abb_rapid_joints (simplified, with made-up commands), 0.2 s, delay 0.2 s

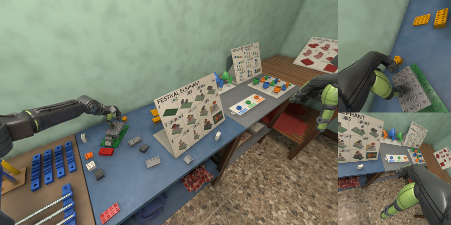R joints 91 67 -56 114 -101 96 -138, 448 -311 356, 0 0 -100, 100 1 0, 96, tips 15 -12 123, 21 106 124, 4 106 125, -13 107 122, -28 104 102. L joints 81 57 -101 71 81 -35 17, 603 405 59, 0 0 -100, -100 6 0, 42, tips 13 -17 124, 24 -74 125, 6 -74 125, -10 -40 66, -22 -39 60. Torso joints 399. Base. Camera 101 11 597, 75 13 -64, 17 -99 0
T_ROB_R: MoveAbsJ [91.5,66.8,-55.7,113.6,-101.4,96.4,-138.3], v10, fine, tool0;
T_ROB_R: g_MoveTo 96.0;
T_ROB_R: Set_thumb [15.0,-12.0,123.1];
T_ROB_R: Set_index [21.1,105.7,124.2];
T_ROB_R: Set_middle [4.0,106.3,125.3];
T_ROB_R: Set_ring [-12.5,106.7,121.6];
T_ROB_R: Set_little [-28.2,104.4,102.2];
T_ROB_L: MoveAbsJ [81.4,57.0,-101.0,70.6,81.0,-35.0,17.2], v10, fine, tool0;
T_ROB_L: g_MoveTo 42.0;
T_ROB_L: Set_thumb [12.8,-17.4,123.5];
T_ROB_L: Set_index [23.7,-74.3,125.2];
T_ROB_L: Set_middle [6.4,-74.4,125.3];
T_ROB_L: Set_ring [-9.8,-40.3,66.2];
T_ROB_L: Set_little [-21.7,-39.1,59.5];
Set_torso [398.7];
Set_base [0.0,0.0,0.0];

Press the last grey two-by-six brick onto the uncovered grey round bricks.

T_ROB_R: MoveAbsJ [91.7,66.7,-55.6,113.4,-101.4,96.6,-138.4], v20, fine, tool0;
T_ROB_L: MoveAbsJ [83.8,58.4,-103.7,73.0,80.2,-34.7,19.1], v60, fine, tool0;
T_ROB_L: g_MoveTo 40.2;
T_ROB_L: Set_thumb [16.9,-19.6,125.8];
T_ROB_L: Set_index [23.8,-74.5,125.2];
T_ROB_L: Set_middle [6.4,-74.8,124.9];
T_ROB_L: Set_ring [-9.9,-39.7,65.7];
T_ROB_L: Set_little [-21.4,-39.4,60.3];
Set_torso [397.5];
